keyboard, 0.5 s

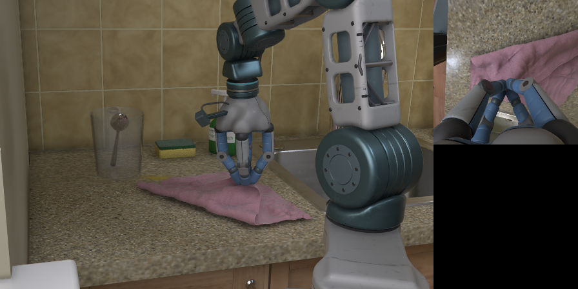R 66 370 1066, 7 100 4, 13 -5 99, 1, tips 0 -7 160, 11 0 160, 0 13 159, -12 0 160. Camera 1355, 1 28 96, 100 -3 0

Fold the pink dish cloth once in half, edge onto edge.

> d41 r1 s6 i3 e19 l1 x1 middle 0 -1 0
